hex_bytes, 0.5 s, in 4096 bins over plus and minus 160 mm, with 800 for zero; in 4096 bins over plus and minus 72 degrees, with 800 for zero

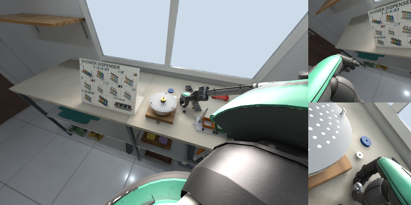R 217 541 494, -1 100 0, -25 -1 97, 14, tips 15 32 124, 24 59 125, 6 62 126, -10 43 56, -22 42 51. L -361 164 127, 0 100 0, 53 0 -85, 96, tips 15 12 123, 21 -106 124, 4 -106 125, -13 -107 122, -28 -104 102. Base. Head -32 45. Camera 555, 1 72 69, 100 -2 0

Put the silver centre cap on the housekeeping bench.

7FF7FB77A800800800C617F876381C81086B80B7FF874817800800800800800800800800800800800800000800800800800800800800800800800800800800800800800800800800800
